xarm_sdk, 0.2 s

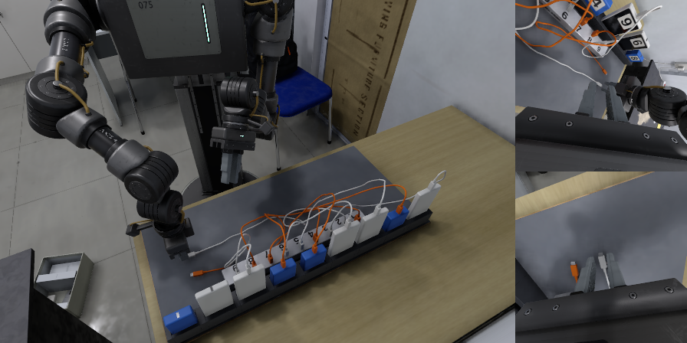R 567 -27 794, 0 0 -100, -95 -32 0, 20. L 465 114 954, 64 -19 -74, 50 -63 60, 19. Base. Camera 975 181 1529, -68 0 -74, 5 100 -5
right.set_servo_cartesian([566.8, -27.4, 793.5, 180.0, 0.2, -71.1])
right.set_gripper_position(153)
left.set_servo_cartesian([464.7, 113.5, 954.0, 141.3, -17.9, 52.6])
left.set_gripper_position(145)
base.move(0.0, 0.0, 0.0)

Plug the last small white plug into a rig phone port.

right.set_servo_cartesian([566.6, -27.3, 791.1, 180.0, 0.2, -71.1])
left.set_servo_cartesian([464.8, 113.7, 954.1, 141.3, -17.9, 52.5])
